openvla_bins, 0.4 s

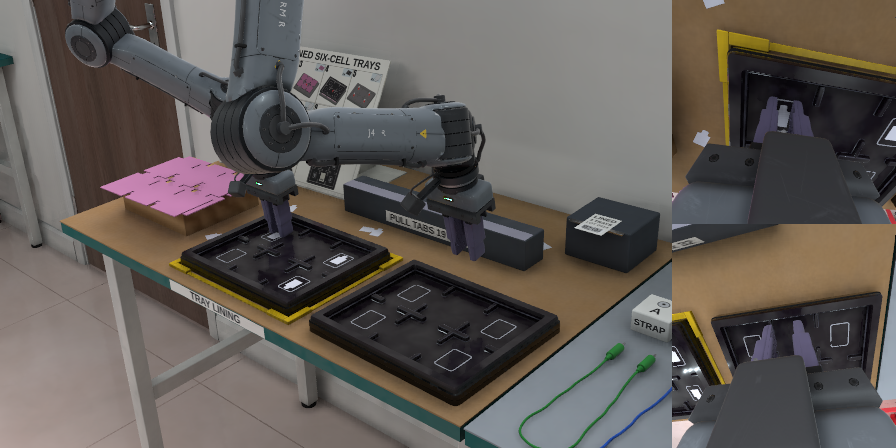R 209 37 1377, 21 81 54, 71 26 -66, 24. L -106 6 1669, 16 85 50, 70 26 -66, 18. Base. Camera 732, -7 -90 -42

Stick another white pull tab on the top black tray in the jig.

128 128 128 128 128 128 66 125 127 130 128 128 128 43 128 128 128
